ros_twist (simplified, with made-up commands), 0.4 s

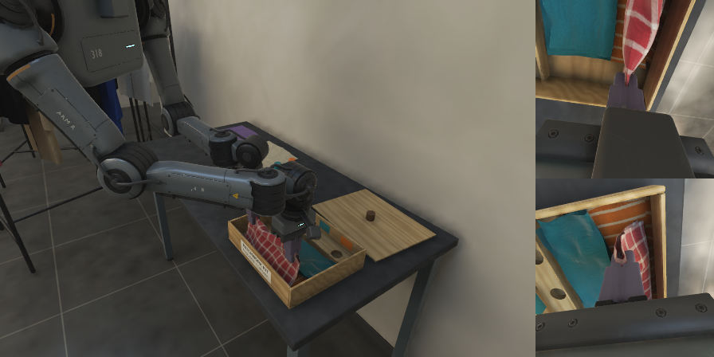R 556 -146 853, 0 0 -100, -71 -70 0, 2. L 430 -18 854, 0 0 -100, -72 -70 0, 3. Base. Camera 613 -755 1402, -17 86 -48, 98 19 1

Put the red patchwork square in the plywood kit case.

right_twist: {linear: {x: 0.034, y: 0.032, z: -0.044}, angular: {x: 0.00, y: 0.00, z: 0.00}}
right_gripper: {position: 0.004}
left_twist: {linear: {x: 0.033, y: 0.033, z: -0.045}, angular: {x: 0.01, y: 0.01, z: 0.00}}
left_gripper: {position: 0.004}
cmd_vel: {linear: {x: 0.000, y: 0.000}, angular: {z: 0.000}}
